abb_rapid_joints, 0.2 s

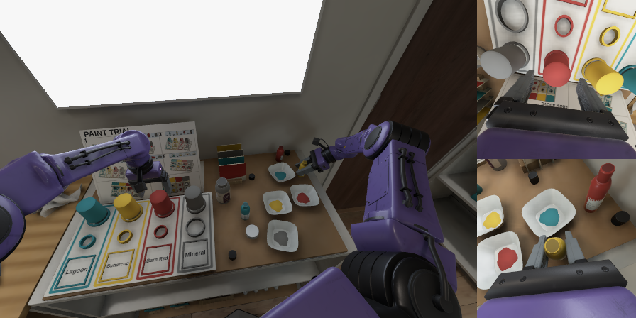R joints 113 54 -10 59 60 -78 71, 493 -553 54, 41 58 -71, 82 -57 0, 35. L joints 117 -7 30 60 -6 -73 33, 599 37 144, 0 0 -100, 35 94 0, 83. Torso joints 766. Base. Camera 122 -39 685, 63 -33 -70, -47 -88 0
T_ROB_R: MoveAbsJ [112.8,54.1,-10.3,58.9,59.7,-78.0,71.3], vmax, fine, tool0;
T_ROB_R: g_MoveTo 34.8;
T_ROB_L: MoveAbsJ [117.0,-7.1,29.5,60.3,-5.9,-72.7,33.5], vmax, fine, tool0;
T_ROB_L: g_MoveTo 83.2;
Set_torso [765.8];
Set_base [0.0,0.0,0.0];

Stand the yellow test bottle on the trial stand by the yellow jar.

T_ROB_R: MoveAbsJ [113.3,54.1,-10.6,59.3,59.6,-77.8,71.2], vmax, fine, tool0;
T_ROB_R: g_MoveTo 25.3;
T_ROB_L: MoveAbsJ [117.1,-7.1,29.5,60.4,-6.0,-72.7,33.5], vmax, fine, tool0;
